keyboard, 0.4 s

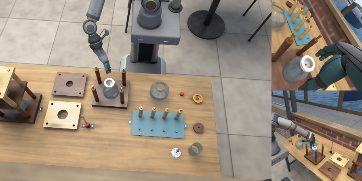R -135 975 633, 2 100 -1, 44 -2 -90, 74, tips 13 -4 105, 18 83 105, 3 83 106. Base. Camera 1206, 2 90 45, 100 -3 0

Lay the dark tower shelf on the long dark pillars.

> a80 f41 w4 e10
